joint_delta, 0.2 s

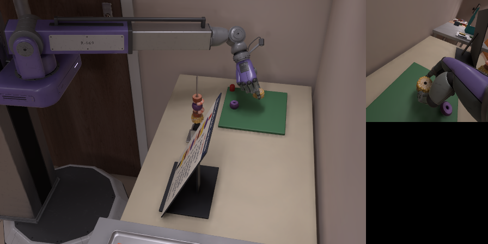R joints -17 84 270 -43 -76 120, 867 116 96, 42 2 -91, 5 -100 0, 19, tips 15 18 122, 15 72 123, 7 32 77, -8 29 70, -17 30 60. Torso joints 628. Base. Camera 804 -1246 1030, -13 77 -63, 99 15 -3

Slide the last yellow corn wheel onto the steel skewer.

R510531471504470485485t501512498i501487498m500499496r500499496l500500499 B500500500
